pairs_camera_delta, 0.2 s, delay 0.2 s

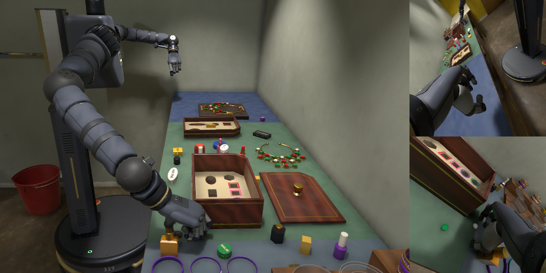R -38 245 703, 3 92 39, 99 -7 8, 16, tips 17 25 106, 17 69 108, 6 44 74, -10 41 66, -21 39 60. L -194 -355 1721, -2 94 35, -16 -34 93, 16, tips 17 -25 106, 17 -69 107, 6 -43 74, -10 -40 66, -22 -39 60. Base. Camera 1290, 2 -92 -39

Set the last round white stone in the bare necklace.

R: position x=+1 y=+3 z=+2 rotation rx=+0.0 ry=+0.0 rz=+0.0 thumb thumb_x=+0 thumb_y=+0 thumb_z=+0 index index_x=+0 index_y=+0 index_z=+0 middle middle_x=+0 middle_y=+0 middle_z=+0 little little_x=+0 little_y=+0 little_z=+0 | L: grip=+1 thumb thumb_x=+0 thumb_y=+0 thumb_z=+0 index index_x=+0 index_y=+0 index_z=+0 middle middle_x=+0 middle_y=+0 middle_z=+0 little little_x=+0 little_y=+0 little_z=+0 | base forward=+0 left=+0 turn_left=+0.0
